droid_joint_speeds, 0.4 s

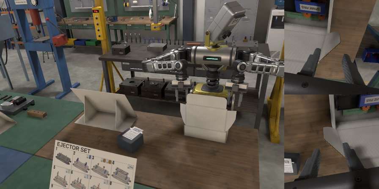R joints 86 38 -74 108 -99 95 62, 457 -118 238, 22 8 -97, -11 99 5, 46. L joints 93 46 -79 108 -94 94 55, 459 174 255, 21 -3 -98, 12 99 -1, 46. Torso joints 481. Base. Camera 1690 191 939, -81 -37 -46, -38 92 -8

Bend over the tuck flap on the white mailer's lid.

[-0.04, 0.07, 0.18, -0.67, 0.51, 0.03, -0.43, 0.58, 0.52, -0.44, -0.10, -0.61, 0.56, 0.34, 0.07, 0.80, -0.001, 0.000, 0.000, 0.000]
